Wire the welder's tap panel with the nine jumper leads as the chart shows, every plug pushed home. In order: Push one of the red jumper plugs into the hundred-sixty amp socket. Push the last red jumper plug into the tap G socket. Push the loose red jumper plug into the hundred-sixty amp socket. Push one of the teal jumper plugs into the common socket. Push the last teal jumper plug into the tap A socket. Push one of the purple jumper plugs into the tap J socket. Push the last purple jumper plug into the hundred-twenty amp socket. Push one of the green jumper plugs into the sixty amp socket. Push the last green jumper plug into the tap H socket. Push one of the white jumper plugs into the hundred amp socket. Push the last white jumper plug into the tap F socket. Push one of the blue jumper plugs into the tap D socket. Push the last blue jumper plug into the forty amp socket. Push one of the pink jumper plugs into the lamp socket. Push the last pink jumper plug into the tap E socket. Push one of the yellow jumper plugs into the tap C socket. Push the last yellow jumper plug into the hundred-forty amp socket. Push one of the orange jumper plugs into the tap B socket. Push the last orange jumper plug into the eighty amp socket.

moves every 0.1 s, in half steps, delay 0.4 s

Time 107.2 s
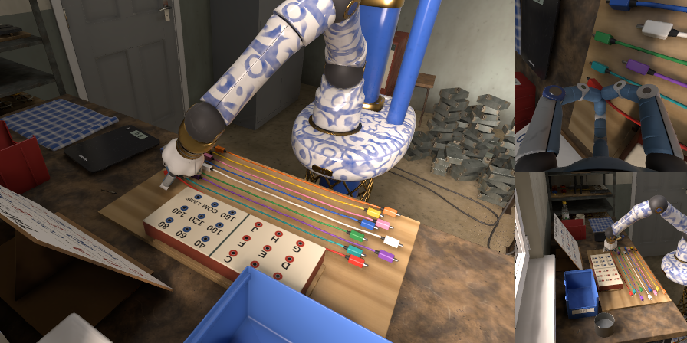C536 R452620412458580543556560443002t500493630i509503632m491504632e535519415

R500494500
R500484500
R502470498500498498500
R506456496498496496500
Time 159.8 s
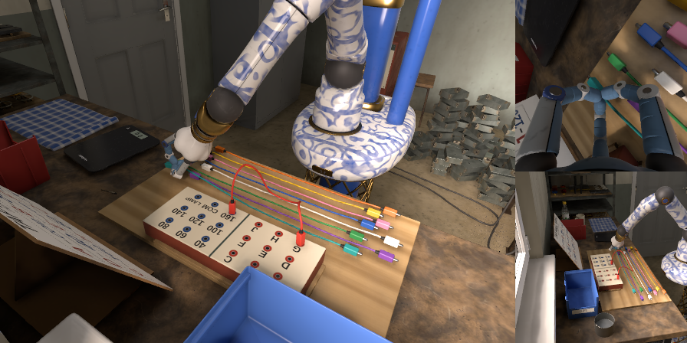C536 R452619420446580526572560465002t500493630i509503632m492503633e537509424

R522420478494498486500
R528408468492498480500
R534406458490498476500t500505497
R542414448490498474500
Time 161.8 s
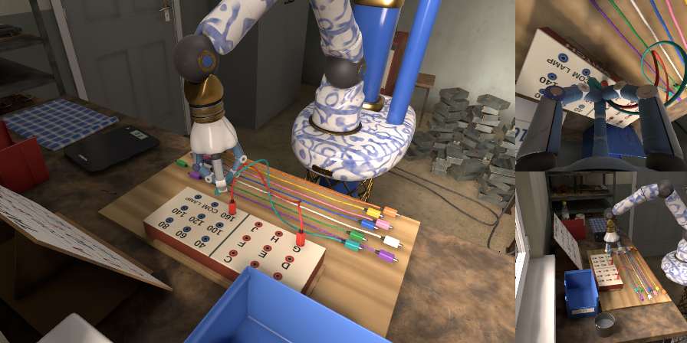C536 R487604381517598494591482464001t500493630i509503633m492503633e527505436

hold
R500500500
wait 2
R500508500502500506500
R500516498504500512500
R500518494
R500516492
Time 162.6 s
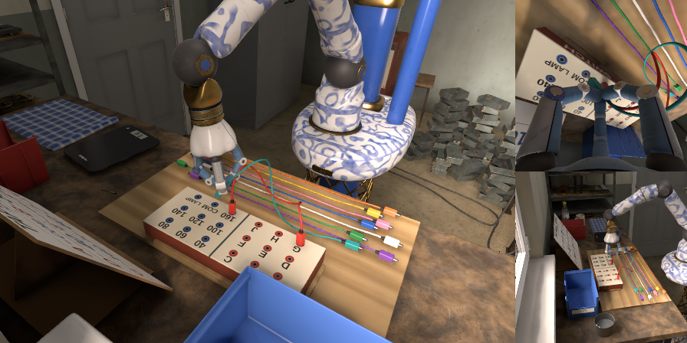C536 R487605381517598493591481463001t500493630i509503633m492503633e527505436

R500512492
R500510492500500502500
R496504498500500504500
R492498504502500506500
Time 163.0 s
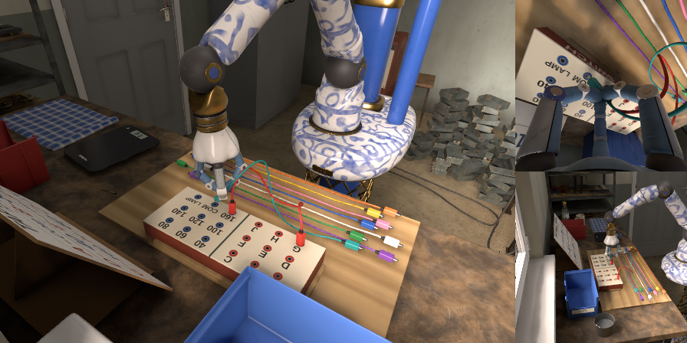C536 R486608380512599495592487463001t500493630i509503633m492503633e528506435

R488496508504500508500
R486496508504500508500
R484498510504500508500i489495492m512495491
R482500510504500508500
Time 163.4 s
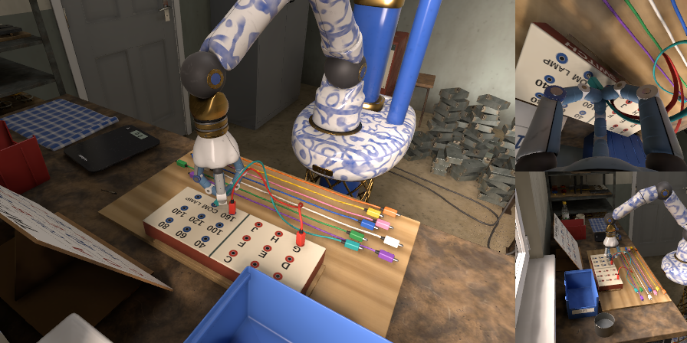C536 R486609379510599495592489463001t500493630i509504633m491503633e528506434

R484500510504500508500m512495492
R486504508504500508500
R490508506
R494510504
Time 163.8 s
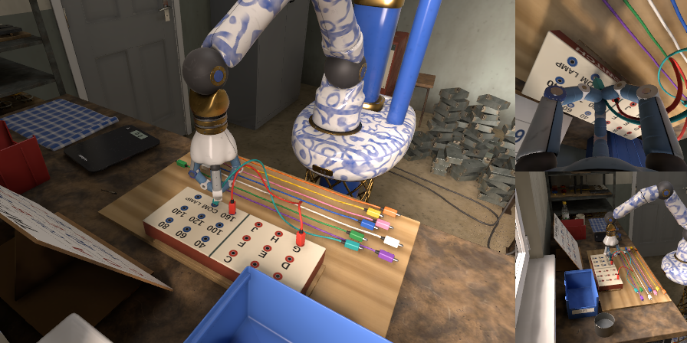C536 R483608381504600498593496463001t500493631i509504632m492503633e530505434

R496514502
R498520502
R500522502
R500524502
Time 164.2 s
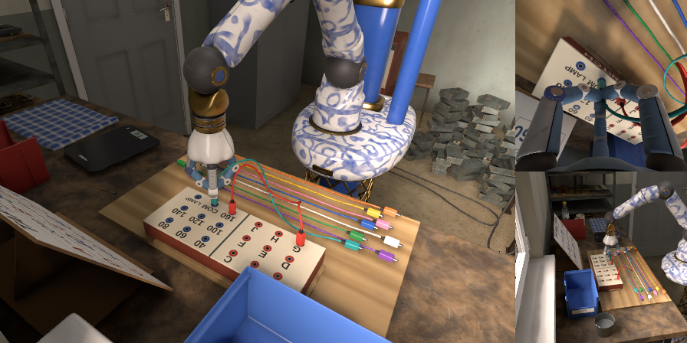C536 R481608382500600499593500463001t500493631i509503632m492503633e530505433

R500520502
R498520502
hold
hold
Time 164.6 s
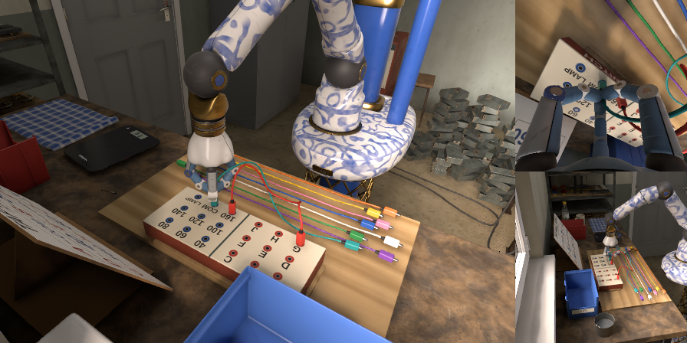C536 R481610382500600499593500463002t500493630i509503632m491503632e530506433

R498508502t500503499i490496495m511495494
R498500502t500498501i496499498m504499497
R498498502t500493502i502503500m497503499
R498498502t500491502i505505500m494505500
R500494500t500492502i506505501m494505500
R500486500t500496501
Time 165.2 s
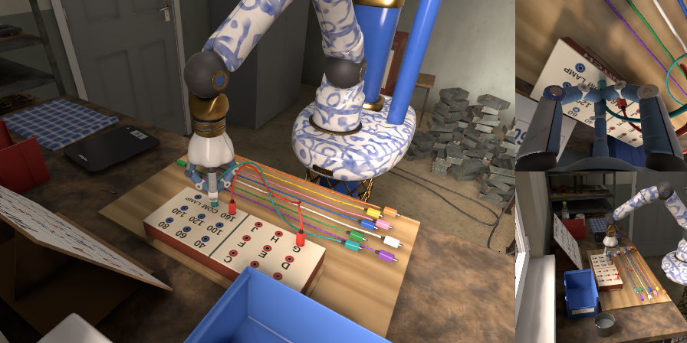C536 R481610382500600500593500463002t500493630i509504632m492503633e530506433

R500472502i502501501
R494456504
R478438508500502500500
R472426512500506498500
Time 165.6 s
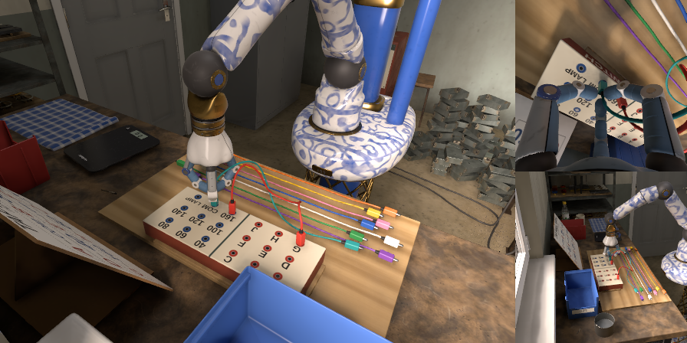C536 R481609382500600500593500463016t500484632i514508632m487508632e530505433

R510426502502522488500
R558436488502540478500
R590454474500548474500
R604472470500550472500
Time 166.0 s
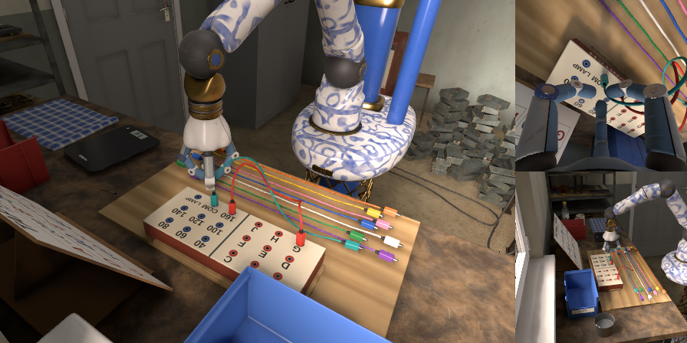C536 R478598383500600500592500462018t500483633i515508633m485509632e531502437

R608488470502550470500
R608500470502550470500
R608512470500552472500e530488504
R608524470500552472500
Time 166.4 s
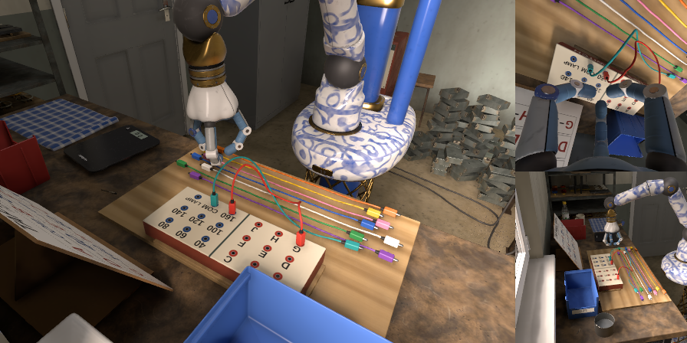C536 R491585380515599498576487437018t500483633i515508633m485509632e536499439

R608540470500550472500
R604554472500548472500
R600564474500548472500
R592572476500544476500
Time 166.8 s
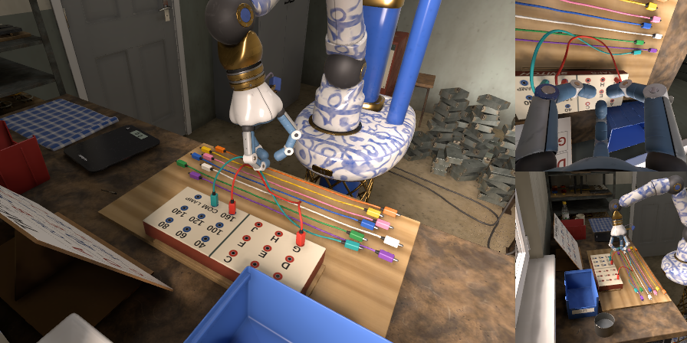C536 R515586374532594490543476413018t500483633i515508633m485509632e542497441

R572576482500534482500
R550574490500524488500
R526560496500514492500
R512544500
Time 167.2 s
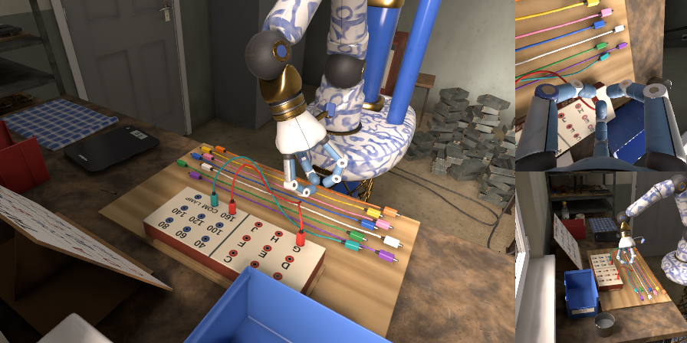C536 R538597367544587477505472404018t500483633i515508633m485509632e545497439

R504528500
R500514500
hold
hold
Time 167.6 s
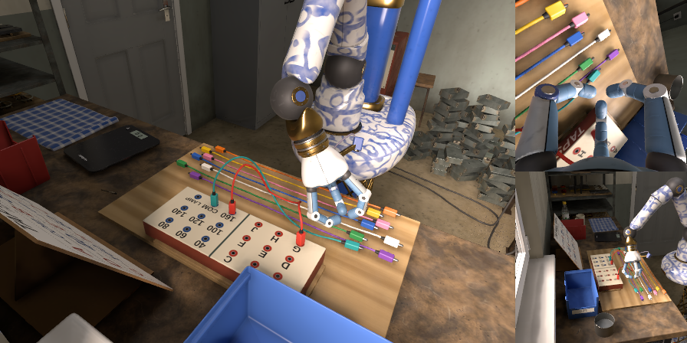C536 R547611365547583470488473405018t500483633i515508633m485509632e542500434

hold
R508522498
R512544496
R510544494
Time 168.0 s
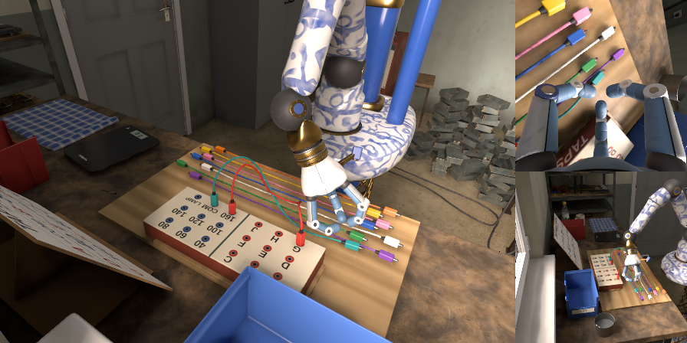C536 R547614365547583470488472405018t500483633i515508633m485509632e541501433

R508536496e496516478
R506526498
R502518500
R500512500
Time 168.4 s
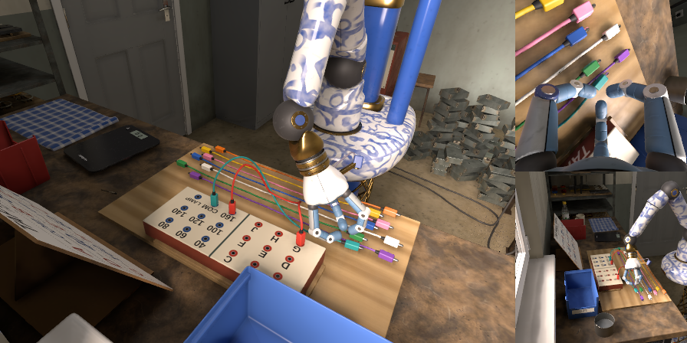C536 R549621364547583470488473405018t500483633i515508633m485509632e539504429

R500510500
R498510498
hold
Rt500498502m500499501
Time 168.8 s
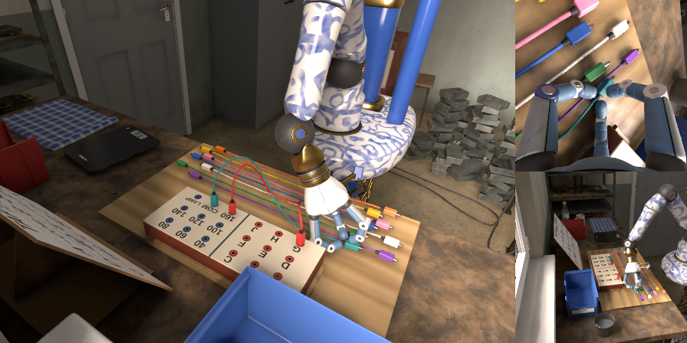C536 R550625364547583470488473405017t500485631i515508633m485509632e539506426

Rt500497502
Rt500501502i497499500m501498501
Rt500504501i495498499m504497500
R498508498498500500500i495497500
Rt500499501i500499500m504497500
Rt500500501i498498499m501499499
Rt500503498i495497496m504497496
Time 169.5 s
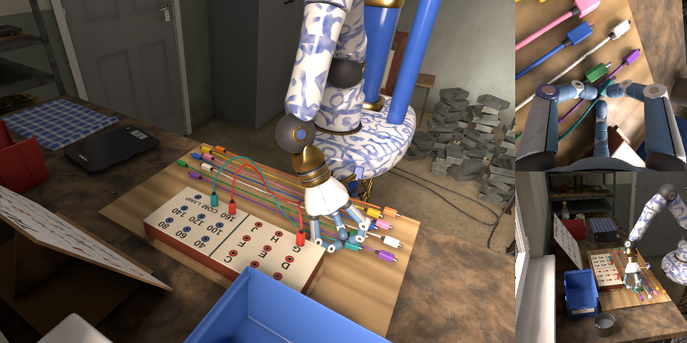C536 R550625364547583470488473404016t500485632i514508633m486509633e539506426

Rm505497496
Ri495497497
Rm504498498
hold
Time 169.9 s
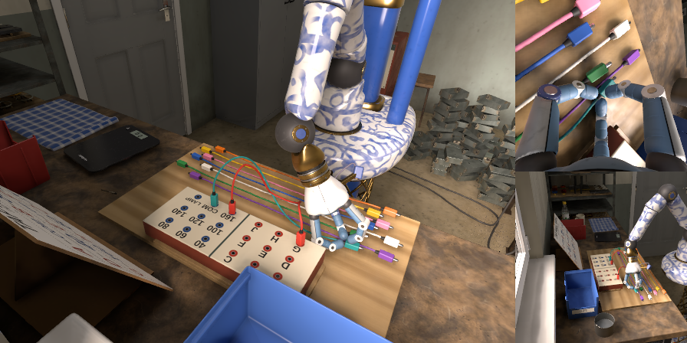C536 R550625365547583470488473405012t500486632i513507632m489507633e539506426

hold
hold
hold
hold
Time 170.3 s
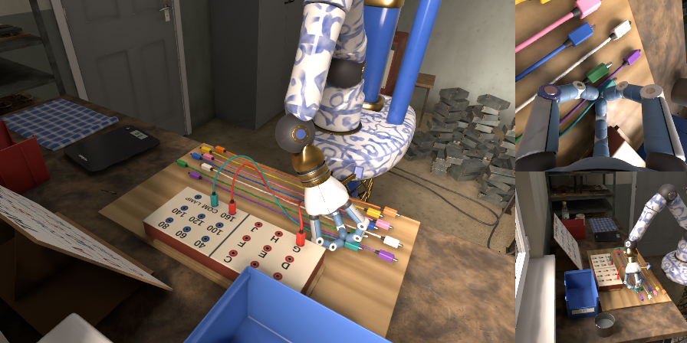C536 R550625365547583470488473405009t500487631i510506630m490506632e539506426

hold
hold
hold
hold
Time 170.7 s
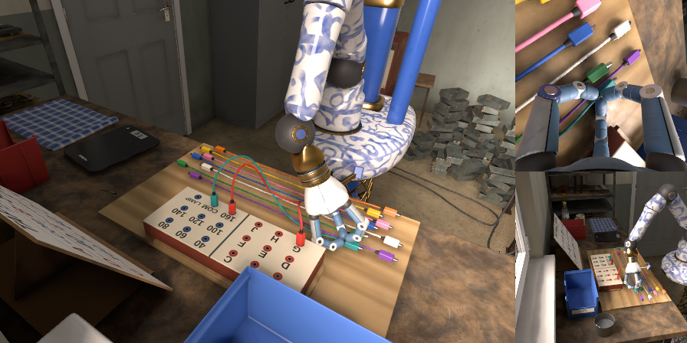C536 R550625365547583470487473405008t500487631i510505630m490506632e539506426

hold
hold
hold
hold
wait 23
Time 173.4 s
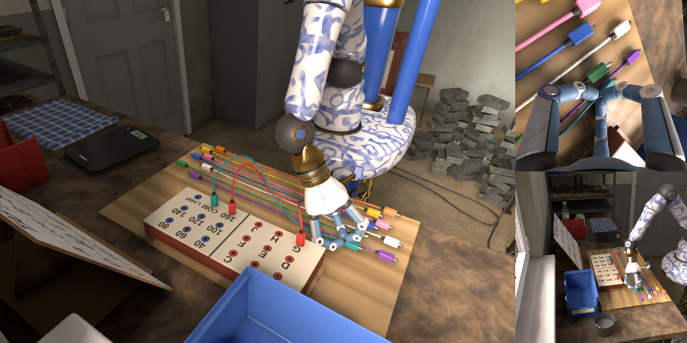C536 R550625365547583470487473405008t500487631i510505630m490506632e539506426

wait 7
R498504496
R498500496
R500492496
R500484496t500503499
R500478498t500503499i498499500m503498498
R500474500t500504498i497499499m503497497
R500482502i497498499m504496497
